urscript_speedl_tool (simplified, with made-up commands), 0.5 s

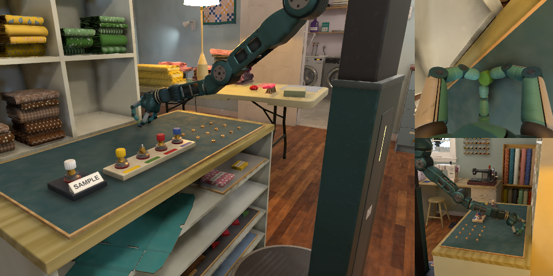R -314 346 1260, -56 81 18, 77 59 -24, 24, tips 0 -18 136, 19 11 137, -19 11 137. Base. Camera 1145, 0 32 95, 100 1 0

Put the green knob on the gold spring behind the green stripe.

speedl(in_tool([-0.019, 0.066, -0.049, 0.00, 0.00, 0.00]), a=5)
rq_move(218)
set_thumb([0.000, 0.008, 0.000])
set_index([-0.003, -0.001, -0.001])
set_middle([0.003, -0.002, -0.001])
set_base([0.000, 0.000, 0.000])
